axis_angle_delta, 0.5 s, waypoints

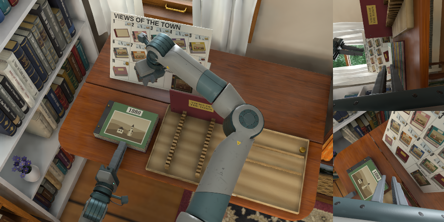R 724 -340 210, 26 15 -95, 18 -98 -11, 19. L 572 -174 60, 80 -60 -7, -8 0 -100, 12. Base. Camera -27 -204 1305, 48 -12 -87, -32 -94 -4

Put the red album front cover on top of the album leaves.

right position: -9.5 -14.1 0.4; rotation: 0.04 -0.34 0.94 36.6
base: 0.0 0.0 0.0
